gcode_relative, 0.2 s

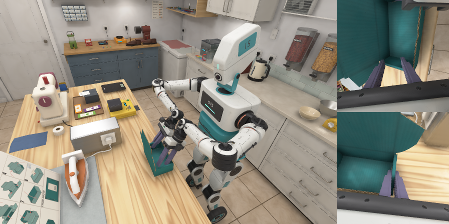R 471 -79 38, 62 2 -79, 2 -100 0, 9. L 471 96 69, 52 11 -85, -84 -15 -53, 50. Base. Camera 703 656 874, -33 -73 -59, -92 38 4

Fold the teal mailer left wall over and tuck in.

T1 G91 G1 X0.0 Y0.0 Z0.0 A0.0 B0.0 C0.0 S0.0
T2 G91 G1 X5.1 Y-14.3 Z30.3 A-6.8 B3.8 C-2.6 S49.8
